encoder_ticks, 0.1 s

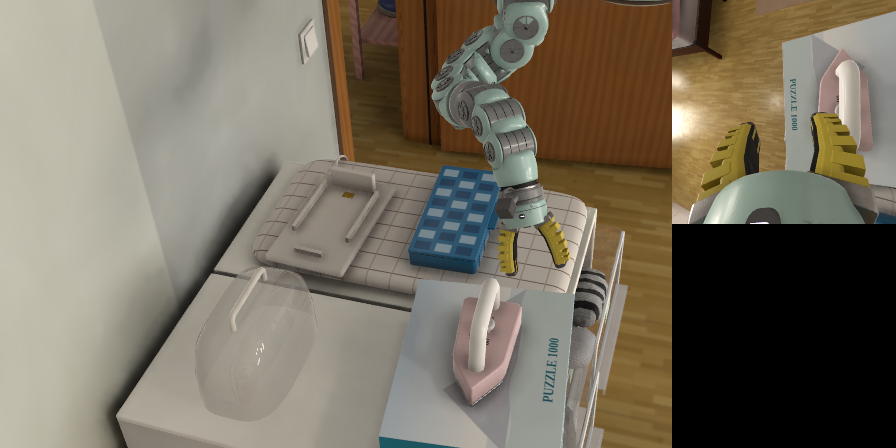R joints -58 3 28 30 -120 27 35, 453 338 285, 11 56 -82, 80 -54 -26, 54. Torso joints 872. Camera 1145 1253 1329, -29 -71 -64, -89 45 -10
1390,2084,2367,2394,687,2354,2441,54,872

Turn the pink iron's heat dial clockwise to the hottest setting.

1364,2101,2368,2372,715,2376,2369,53,872
